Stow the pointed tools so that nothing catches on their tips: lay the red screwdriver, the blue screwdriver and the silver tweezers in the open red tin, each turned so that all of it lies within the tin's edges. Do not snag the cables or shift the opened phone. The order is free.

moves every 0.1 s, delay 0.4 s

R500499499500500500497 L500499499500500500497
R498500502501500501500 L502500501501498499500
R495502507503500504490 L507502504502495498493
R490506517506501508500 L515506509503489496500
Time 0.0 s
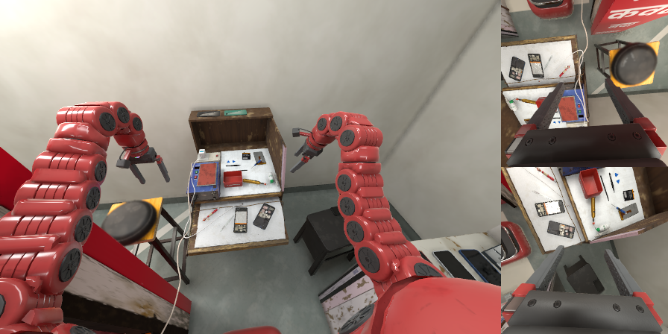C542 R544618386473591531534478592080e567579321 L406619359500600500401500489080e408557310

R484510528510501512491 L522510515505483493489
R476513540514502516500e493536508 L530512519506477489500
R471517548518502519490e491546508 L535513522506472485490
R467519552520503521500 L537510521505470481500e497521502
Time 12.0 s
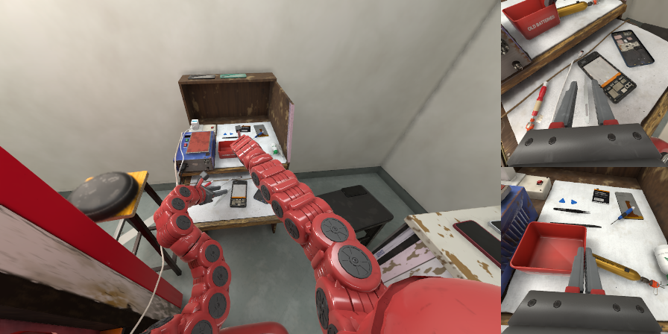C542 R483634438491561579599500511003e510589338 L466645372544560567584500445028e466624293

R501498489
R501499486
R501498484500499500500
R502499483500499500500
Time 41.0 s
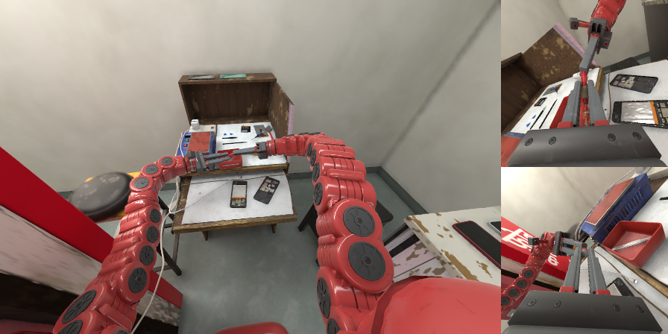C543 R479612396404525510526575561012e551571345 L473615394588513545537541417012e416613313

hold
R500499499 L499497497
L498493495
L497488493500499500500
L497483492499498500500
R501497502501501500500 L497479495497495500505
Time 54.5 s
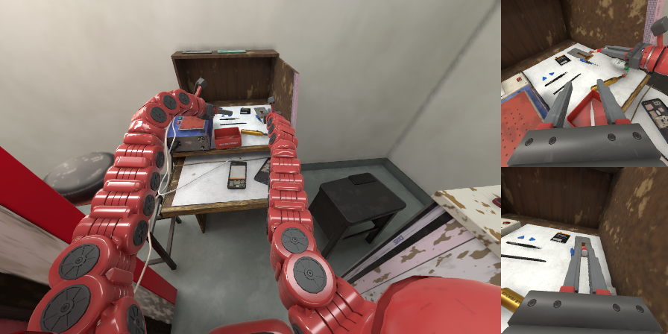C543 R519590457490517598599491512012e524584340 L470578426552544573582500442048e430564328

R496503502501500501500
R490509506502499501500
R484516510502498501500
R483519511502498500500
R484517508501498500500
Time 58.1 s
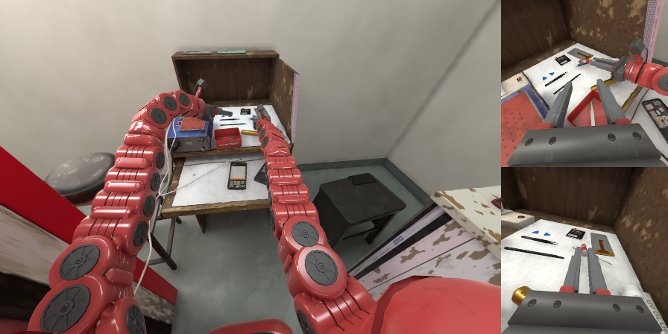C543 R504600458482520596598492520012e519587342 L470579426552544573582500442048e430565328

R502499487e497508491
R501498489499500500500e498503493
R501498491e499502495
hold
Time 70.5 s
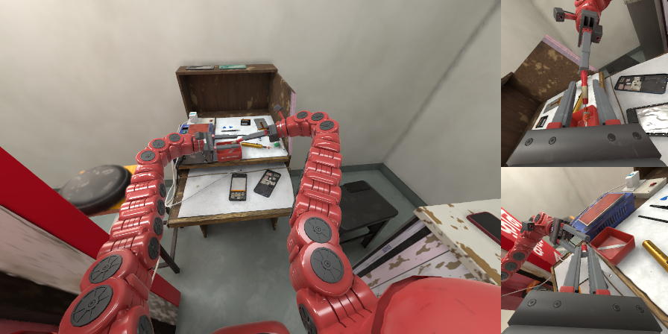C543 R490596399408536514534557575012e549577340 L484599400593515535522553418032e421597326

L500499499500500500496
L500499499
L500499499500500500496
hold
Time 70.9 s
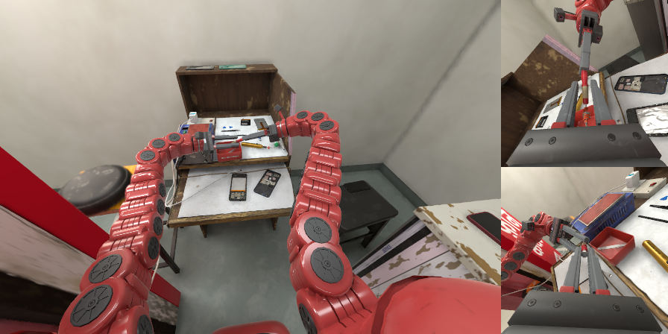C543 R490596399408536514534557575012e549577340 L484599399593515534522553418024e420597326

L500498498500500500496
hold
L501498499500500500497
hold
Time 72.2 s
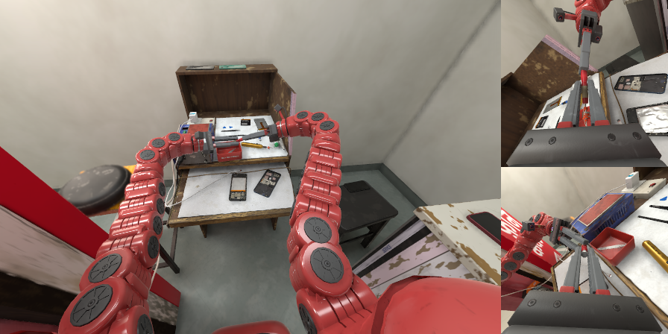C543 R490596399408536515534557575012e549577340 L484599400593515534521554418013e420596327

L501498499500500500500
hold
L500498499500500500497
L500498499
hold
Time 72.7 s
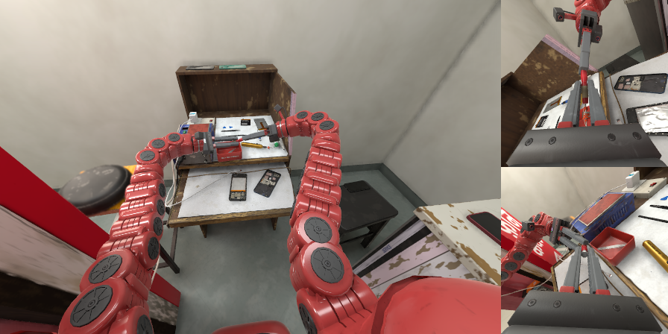C543 R490596399408536514534557575012e549577340 L484599400593516534521554418013e421596327

R500499498500500500518
hold
hold
hold
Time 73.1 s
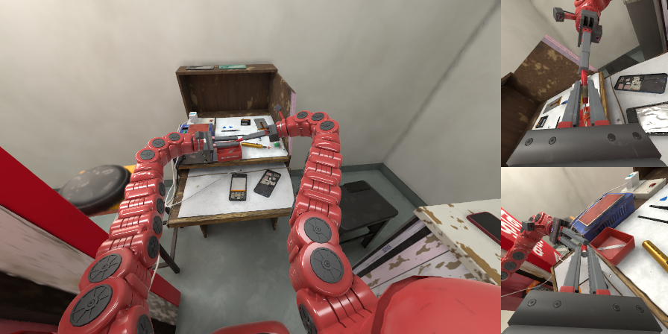C543 R490596399408535515534557575012e549577340 L484599400593516534521554418013e420596327

hold
hold
hold
R504497498
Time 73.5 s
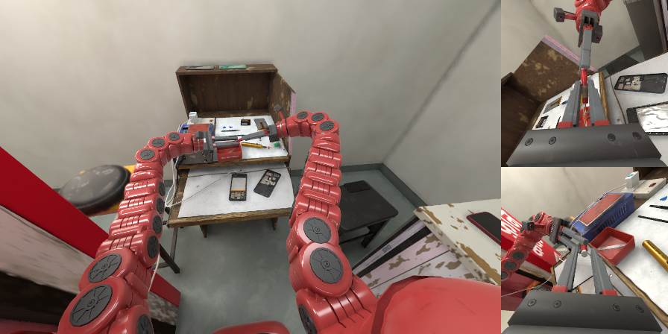C543 R490596399408535515534557575030e549578340 L484599400593516534521554418013e420596327

R508495499500500499500
R513495503501502498500
R516496509501504497500 L500499499500499500500
R517501517502508494500 L499500500498498502500
R516506525502511492500e502499503 L498502502495495504500e500497502
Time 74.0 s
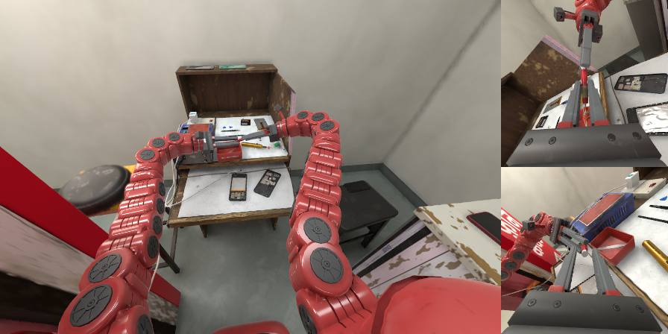C543 R491595399408536515534557575030e550577340 L484599400593516534521554418013e420596327

R513512533503515489500 L496503505491491506500
R511516538504517488500 L494506509486486508500
R509517540505518487500 L490508514482481509500
R508516541506519487500 L488507518479478509500e517488500
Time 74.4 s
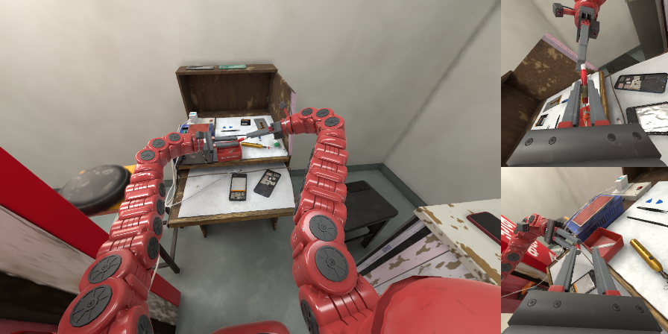C543 R497596405412541523544553573030e552574340 L483600400591519536522552417013e421596326

R508517539506519488500 L488507521477475507500
R508517539507519488500 L488507523476474505500
R509518537507519488500 L488509524476473504500
R509519535508519488500 L487509523476473503500
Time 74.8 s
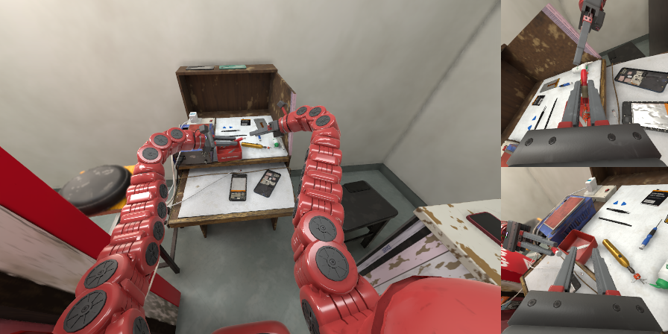C543 R500602419426552542565542564030e547576342 L480603405580537548535537414013e424594325

R509520534508520489500 L488509520478475502500
R510520534509520490500 L490508517482478501500
R510518532511519490500 L493508511486484501500
R511518530512518490500e469502500 L494505507491489500500e511474508
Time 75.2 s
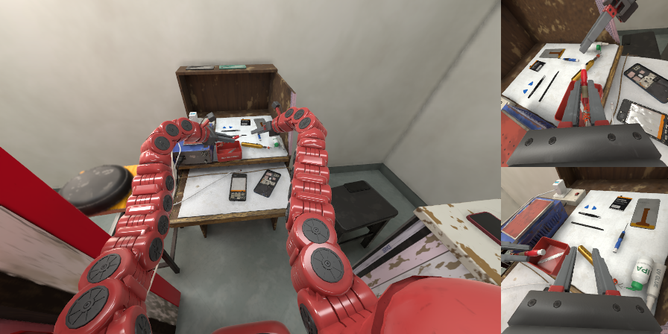C543 R503609433445558561583526550030e538578342 L475606414560557557561514422013e431584328

R510517526512516491500e472497502 L497502502495494500500e509488506
R508516520510514492500
R506511514508511494500e486499505
R504505508506507496500e492502503
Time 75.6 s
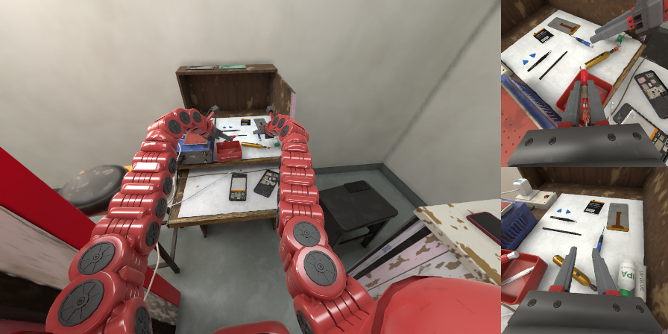C543 R507616446468555577594511531030e528582342 L472609419547568556577501436013e435570331

R502503502504504498500
hold
R500499498
hold
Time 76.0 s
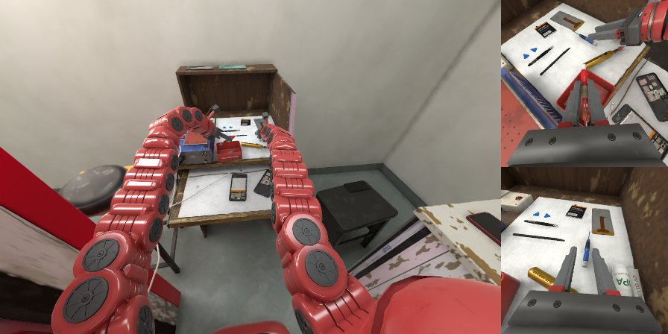C543 R509622452483548586598501519030e522581343 L472611420545569556578499438013e436571332

hold
R501498498
hold
hold
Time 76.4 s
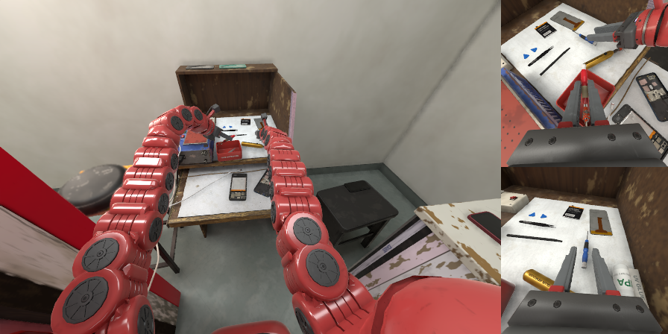C543 R509621453485547587599500517030e522580343 L472609420545569556578499438013e436570332

hold
L500499497
hold
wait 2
L501503498
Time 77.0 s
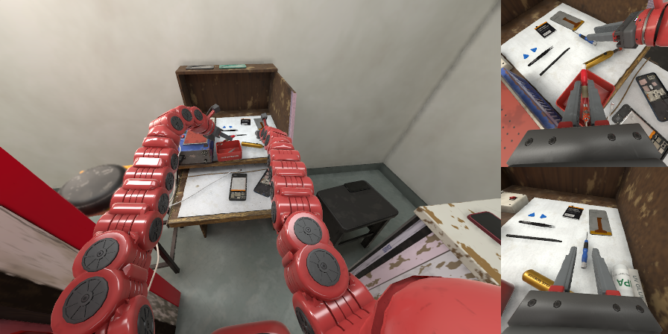C543 R509621453485547587599500517030e522580343 L472609420545569556578499438013e436570332

L501509497
L501519497
L501526497500500501500
L501529498
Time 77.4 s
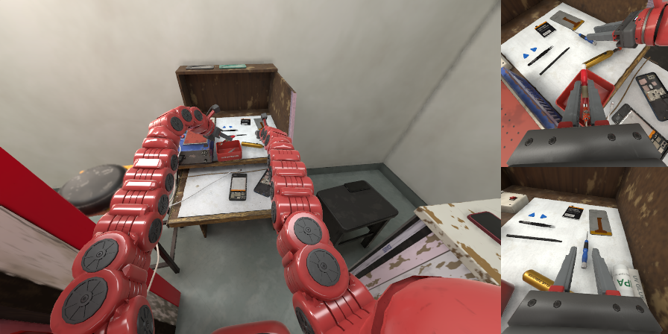C543 R509621453485547587599500517030e522580343 L472609419545569556578499438013e436571331

L501529498
L500525498
L500519499
L500512499
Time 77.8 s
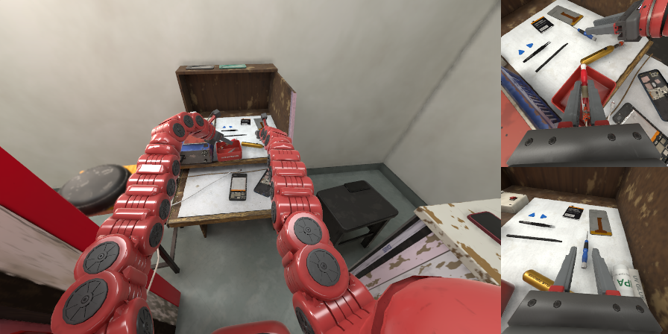C543 R509621453485547587599500517030e522580343 L472617419545570556578500438013e436578331

L501508499500500500510
L501503499501500500508
hold
L500499498
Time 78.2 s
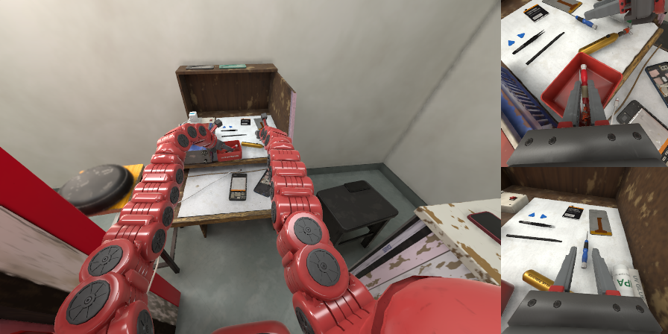C543 R509621453485547587599500517030e522580343 L472626419545570556578500438013e437584331

hold
hold
hold
hold
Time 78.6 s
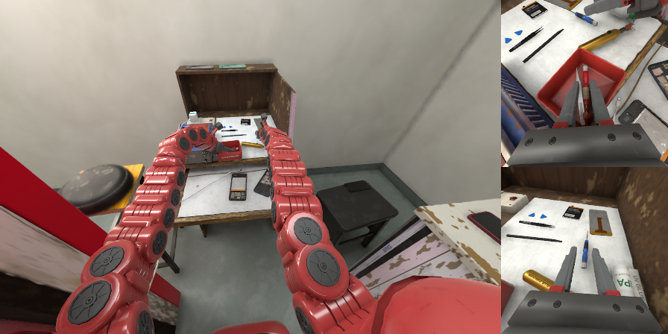C543 R509621453485547587599500517030e522580343 L472628419545569556578500438021e437586330

hold
L501498499
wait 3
R501501497501500500500 L500495499
R501504498502500501497 L500489498
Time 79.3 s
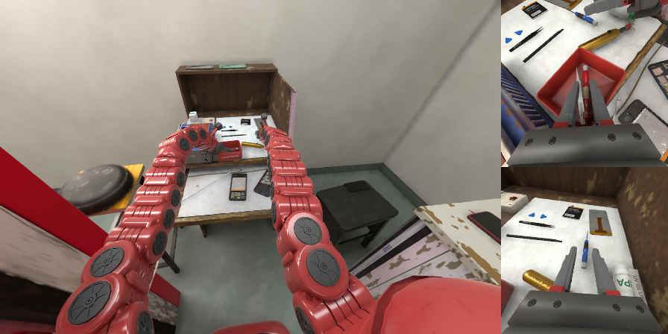C543 R509621453485547587599500517030e522580343 L472627419545569556578500438021e437586330

R501510498503500501500e500514500 L500480498
R502514498504500501500e502517499 L500473497500499500503
R501515498e501517499 L499468493501497500500e498487494
R501514498502500500500e501518501 L497469487503494500506e500501488
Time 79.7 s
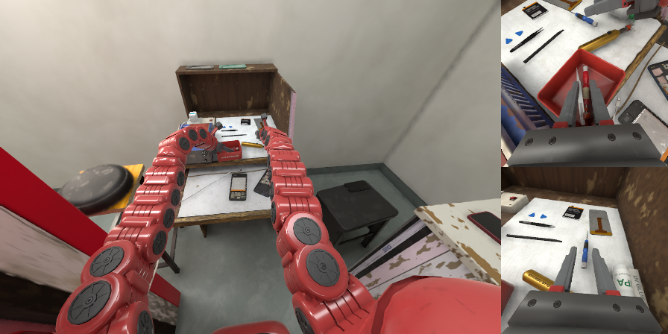C543 R509622453485546587599500517030e522581343 L472626419545569556578500438021e437585331

R500510498e502514501 L494475480505491500500e504516477
R500505497e502508500 L493480476507489499500e514528472
R501505496500500500497e501506500 L494487473507488499500e529534468
Re502501501 L493490473508486498500
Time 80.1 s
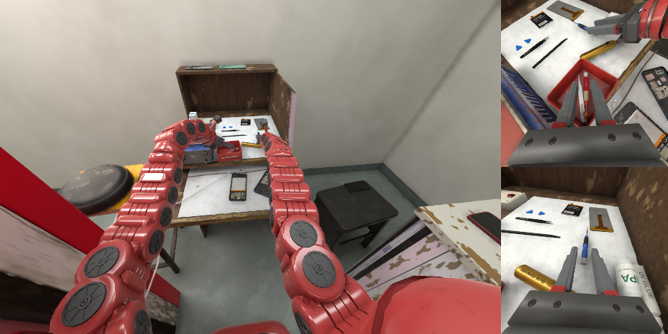C543 R510627453485543589599500517027e522587343 L472615417542569559580501440027e436581328

R501499498 L493493472508485499503
R502499498501500501497 L492497471509484499500
L493505469508484500500
R501498498500500500497 L493512469507483501500e568525469
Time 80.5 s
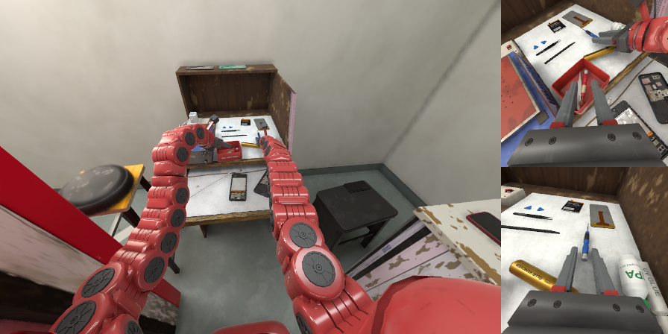C543 R510630453485543589599500517024e522591343 L469611408534562571588506453027e446594317

R500498498 L495515469507484502500
R499498498500500500497 L497513473506486503500
Re501501500 L499508479505489503500e529525481
R500498497500500500497e500501501 L500505487503492502500e515522490
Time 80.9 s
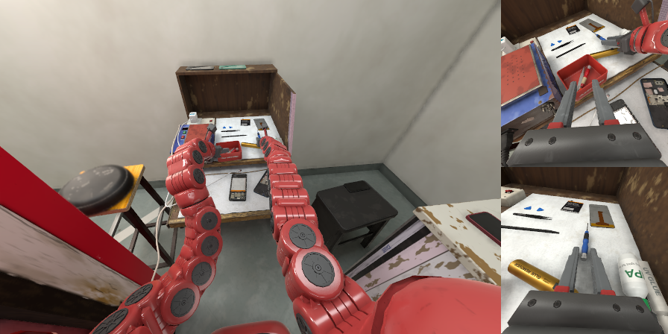C542 R510630453484542589599500517018e522592343 L466611398520553582596508472030e471602304

R500498498e502495501 L499501494e504514497
R499498498500500500497 Le500504499
L501499498
hold
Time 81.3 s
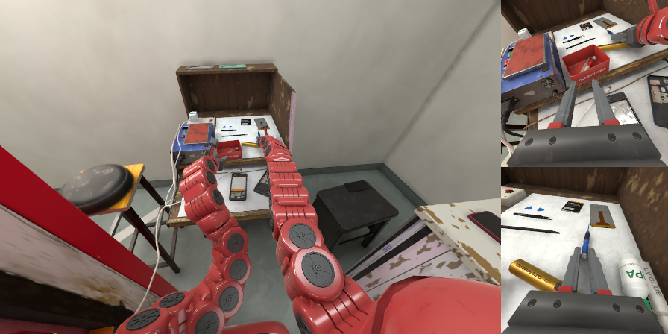C542 R510628453484542589599500517013e522590343 L465613390507548588598511486030e484608296

L500498499
hold
hold
R500498497
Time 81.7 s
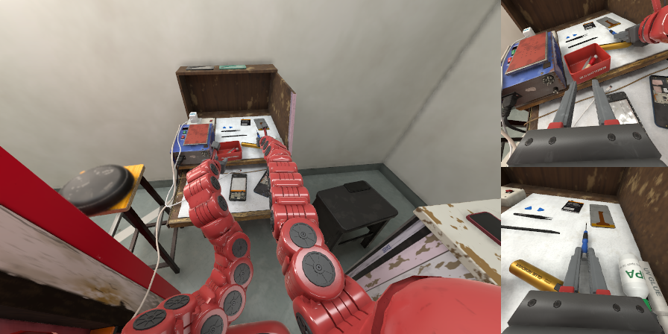C542 R510630453484542589599500517012e522591343 L466616389505547588599512488030e485611295

L498499499
hold
hold
hold
hold
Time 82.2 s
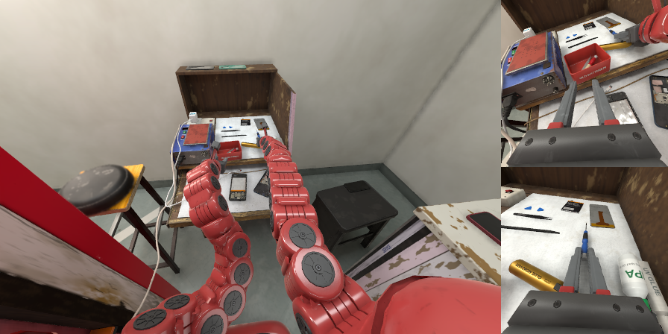C542 R510630453484542589599500517012e522591342 L465616389505547588599512488030e485611295

R501498496499500499500
R503498493497499499500e502490500
R505498489494498499500
R509498486491498498500 L500498499
R508499484489497497500
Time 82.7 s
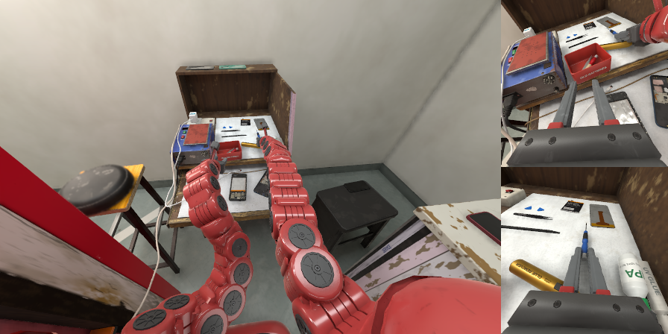C542 R510630453484543589599500517012e521591342 L465616389505547588599512488030e485611295

R509499483487496497500e512470505
R509498483486496497500e514479506
R510498484486497497500e511490505 L500499499
R508498488488498497500e509497506
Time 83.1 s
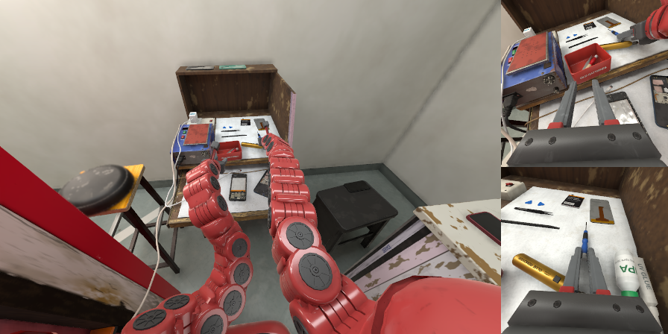C542 R512630449483551584598499520013e523583342 L465616390505547588599512488030e485611296

R505499491491498498510e507503505
Re506504504
hold
hold
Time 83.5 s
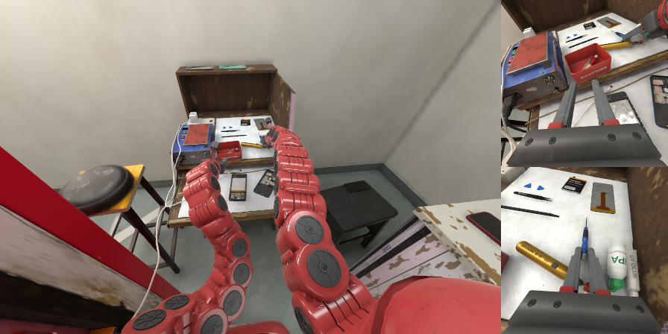C542 R515630444482565574597499524013e527576344 L465616390505547588599512488030e485611296

hold
hold
R499498500502500501500
R498498503504500501500
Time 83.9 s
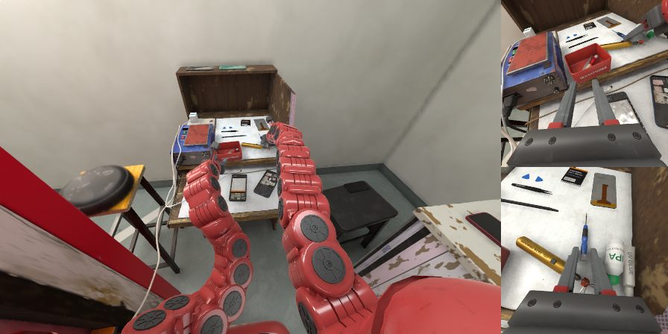C542 R516631443482568571597500525023e528577345 L465617390505547588599512488030e485612295

R496498507508500502503
R495499511511501503500
R495499513513501503500
R494498515514501503500
R495497516513500503500
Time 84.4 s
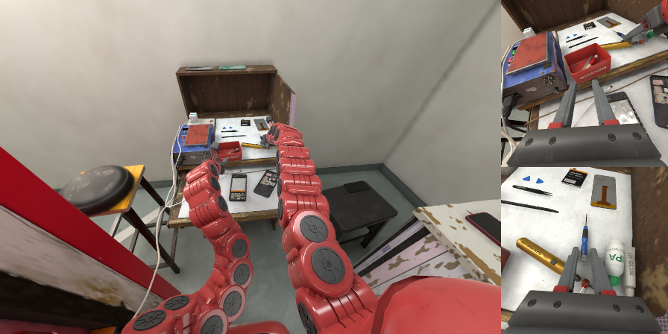C542 R515630444481566573597500525023e528579344 L465616390505547588599512488030e485612295

R496501513510500503500
R498498511508500502500
R498498505505500501500
R500498501 L500498499
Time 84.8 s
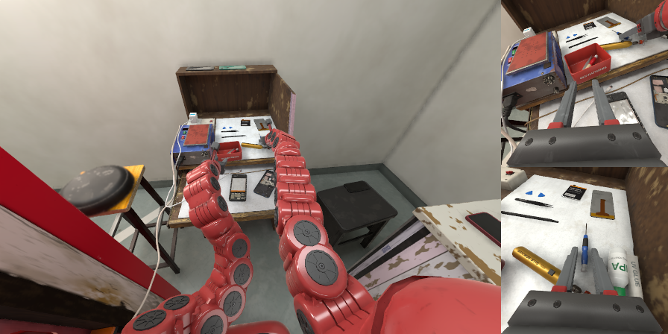C542 R513630450480553582597500524026e527590344 L465616390505547588599512488030e485612295

hold
R501498498
R501498497500500500496 L500499499
R499498497
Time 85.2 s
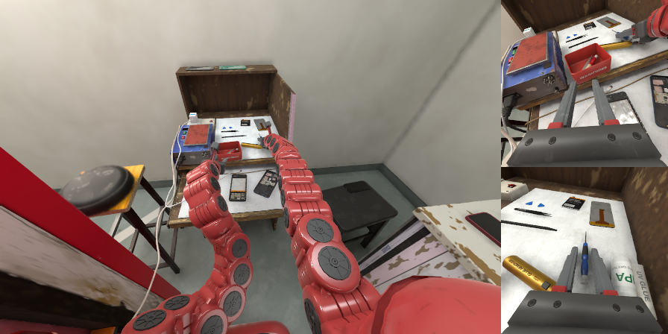C542 R512631454479546586597500524026e530590345 L465616389505547588599512488030e484612295

R499498497500500500496
hold
R500498497500500500496
R500498497
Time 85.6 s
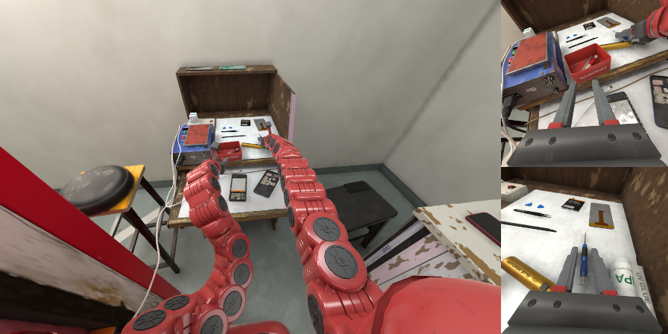C542 R512631454479545587597500524022e531590346 L465616390505547588599512488030e485612295

R500498497500500500497
Re498501500
R500498497501500500497e497499500
Re498499500
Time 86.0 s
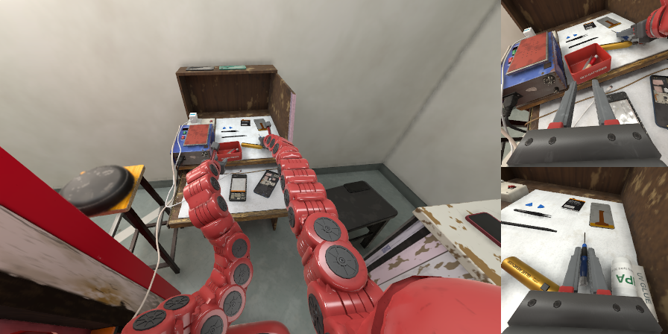C542 R512631454479545587597500524013e531590345 L465616389505547588599512488030e485612295

hold
R501499497500500500497
L500499499
hold
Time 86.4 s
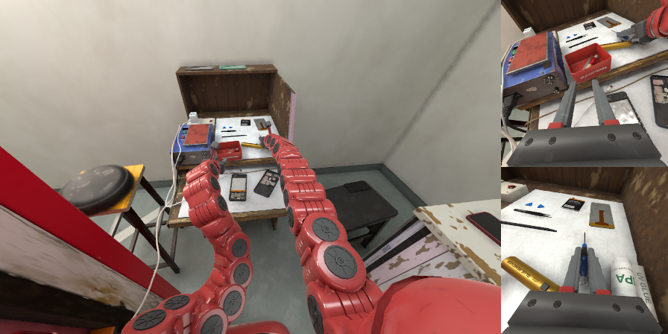C543 R512631454478545587597500524012e530590345 L465616389505547588599512488030e485611295

hold
hold
R500498497
hold
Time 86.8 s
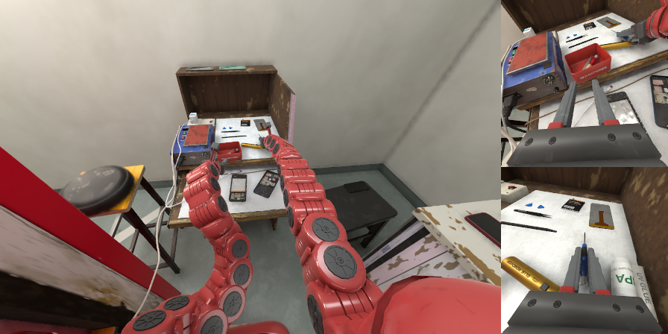C542 R513631454479545587597500524012e531591345 L465617389505547588599512488030e485612295

hold
R499494496500500501500e498510498
R500489494e495519494
R499480491500498500500e497518492
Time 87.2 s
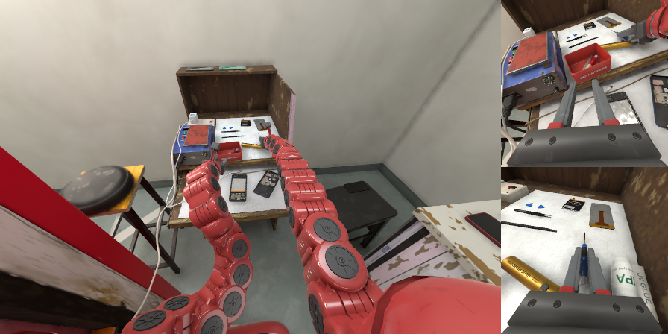C542 R512631454479545587597500524012e531591345 L465617389505547588599512488030e485612295

R496476489500496500500e502510494
R489468489501492500500
R483468487500488501500
R473468484500482500500
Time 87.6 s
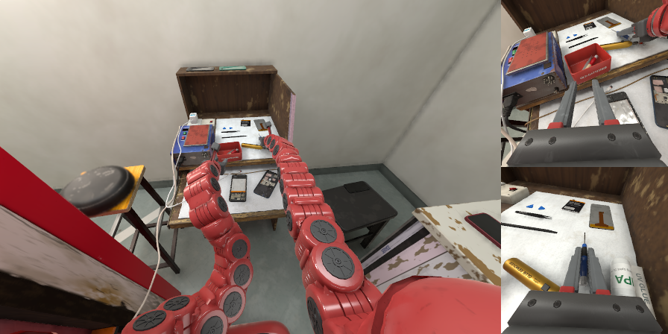C542 R512629453478545587597501524012e530597343 L465617389505547588599512488030e485612295

R466470480499479500500
R458472473498477498500
R455475467497477497500
R453479463497477496500
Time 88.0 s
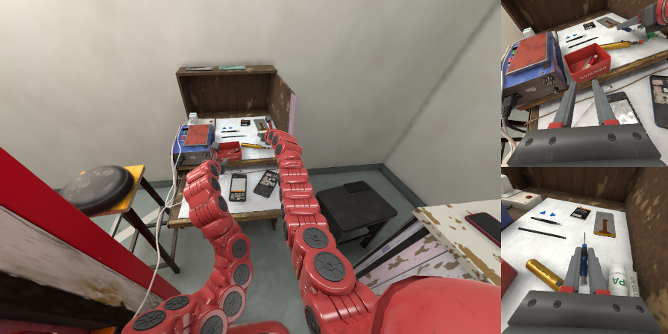C542 R508619449469545584594500534012e533596342 L465617389505547588599512488030e485612295

R451484460496476496500
R452490459495476495500
R455495460494477494500
R459499464494480494500
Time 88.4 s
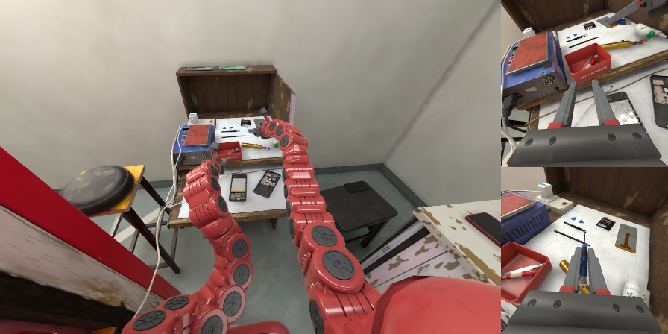C542 R494610440449548572581499558012e534591343 L465617390505547588599512488030e485612295

R465502470494482495500
R475504478495486496500
R484504484496490497500
R492501491
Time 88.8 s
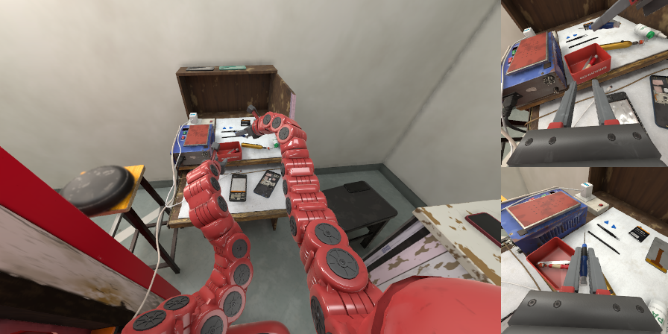C542 R477608425435556552562498578012e531584343 L465617390505547588599512488030e485612295

hold
hold
hold
hold
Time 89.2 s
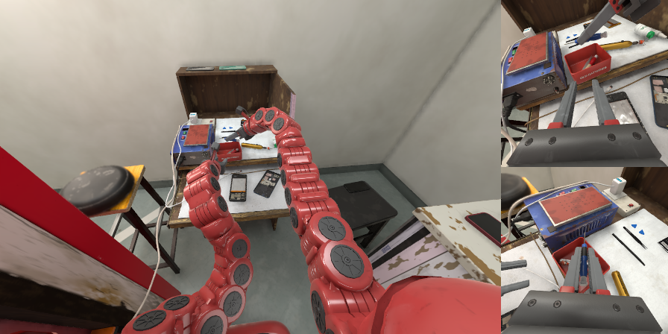C542 R469609418431561538549500587012e529576345 L465617389505547588599512488030e485612295

hold
hold
R501499499
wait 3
R499502498
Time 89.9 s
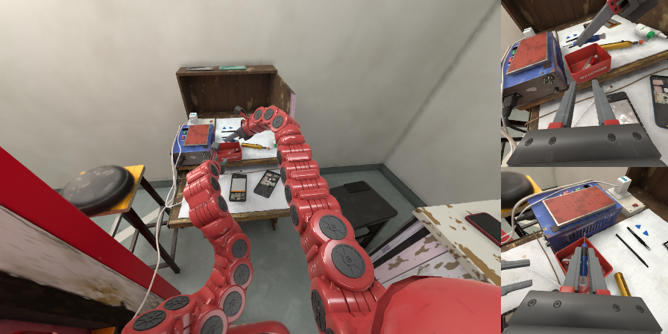C542 R468609418431562537548500588012e529576345 L465617389505547588599512488030e485612295

R500508497501500500500
R500517497
R500525497
R500526498
R500524499
